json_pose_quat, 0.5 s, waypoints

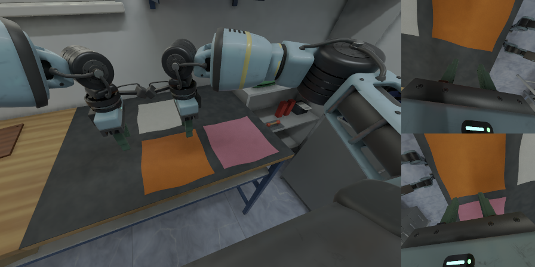R 530 -90 161, -1 0 -100, 100 1 -1, 45. L 533 96 164, 0 1 -100, -100 -1 0, 45. Base. Head -18 45. Camera 186 -25 483, 67 -22 -71, -31 -95 0
{"right": {"position": [0.530, -0.090, 0.161], "rotation": [0.003, -0.704, -0.710, 0.003], "gripper": 0.045}, "left": {"position": [0.533, 0.096, 0.164], "rotation": [0.003, -0.709, 0.705, 0.004], "gripper": 0.045}, "base": [0.000, 0.000, 0.000], "head": [-0.315, 0.788]}

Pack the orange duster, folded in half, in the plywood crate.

{"right": {"position": [0.531, -0.090, 0.161], "rotation": [0.004, -0.704, -0.711, 0.003]}, "left": {"rotation": [0.002, -0.710, 0.705, 0.004]}, "base": [-0.001, -0.013, 0.000]}
